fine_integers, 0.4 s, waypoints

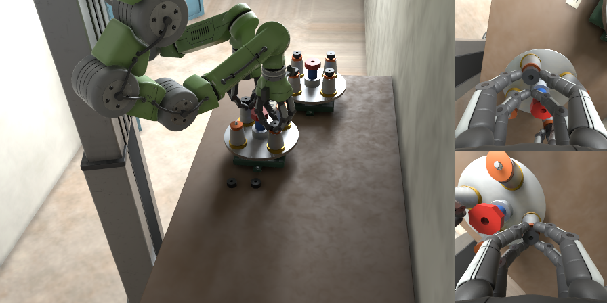R 337 -22 149, 0 0 -100, 76 -65 0, 5, tips 19 -10 147, 18 12 147, -18 12 147, -18 -11 147. L 271 101 146, 0 0 -100, 100 10 0, 25, tips 20 19 146, 18 -22 147, -18 -7 146, -18 7 146. Base. Camera 200 -1133 960, 0 78 -63, 99 -7 -8
33731,-2159,14909,-28498,-13181,9,548,1866,-975,14708,1842,1173,14675,-1842,1244,14685,-1842,-1150,14731,27125,10145,14577,21084,23250,38,2496,2004,1943,14590,1842,-2153,14672,-1842,-694,14603,-1842,702,14596,0,0,0

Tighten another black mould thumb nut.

33723,-2119,14855,-28581,-13004,20,0,1871,-322,14531,1842,596,14491,-1842,688,14551,-1842,-363,14505,27125,10145,15377,21256,23107,42,4053,1905,2816,14593,1842,-2867,14675,-1842,-2366,14664,-1842,2373,14657,21,-13,11
